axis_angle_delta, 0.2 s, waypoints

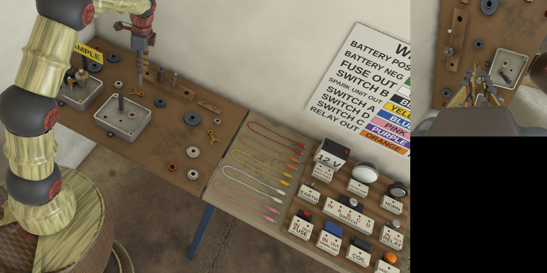R 615 100 178, 1 0 -100, -93 -38 0, 13. Base. Camera -192 -467 1169, 56 18 -81, 50 -85 16

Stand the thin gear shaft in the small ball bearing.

position: -8.6 -3.4 -0.5; rotation: 0.00 1.00 0.06 0.8; gripper: 0.0
base: 0.0 0.0 0.0
